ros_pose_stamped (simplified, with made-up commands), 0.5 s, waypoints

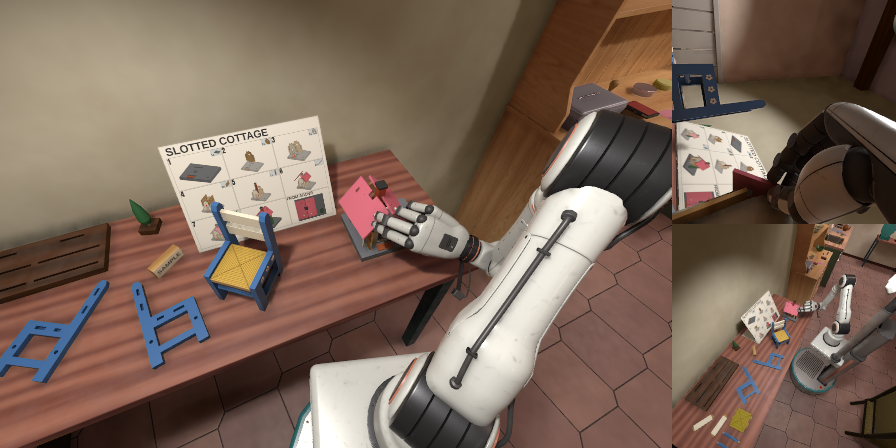R 478 -18 146, 74 62 -25, -31 65 70, 1, tips 21 56 177, 33 78 178, 9 78 178, -14 60 80, -31 59 72. Base. Camera 17 147 726, 63 -7 -78, -10 -99 0
pose: {position: {x: 0.4778, y: -0.0181, z: 0.1461}, orientation: {x: 0.044, y: 0.789, z: 0.417, w: 0.448}}
gripper: {position: 0.0007}
thumb: {thumb_x: 0.0215, thumb_y: 0.0558, thumb_z: 0.1767}
index: {index_x: 0.0334, index_y: 0.0779, index_z: 0.1778}
middle: {middle_x: 0.0090, middle_y: 0.0777, middle_z: 0.1778}
ring: {ring_x: -0.0143, ring_y: 0.0596, ring_z: 0.0798}
little: {little_x: -0.0310, little_y: 0.0591, little_z: 0.0722}
base: {forward: 0.0000, left: 0.0000, turn_left: 0.000}

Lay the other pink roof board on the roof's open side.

pose: {position: {x: 0.4771, y: -0.0171, z: 0.1452}, orientation: {x: 0.056, y: 0.778, z: 0.421, w: 0.464}}
gripper: {position: 0.0000}
thumb: {thumb_x: 0.0234, thumb_y: 0.0719, thumb_z: 0.1712}
index: {index_x: 0.0318, index_y: 0.0713, index_z: 0.1759}
middle: {middle_x: 0.0083, middle_y: 0.0691, middle_z: 0.1740}
ring: {ring_x: -0.0147, ring_y: 0.0602, ring_z: 0.0794}
little: {little_x: -0.0305, little_y: 0.0591, little_z: 0.0721}
base: {forward: 0.0000, left: 0.0001, turn_left: 0.000}
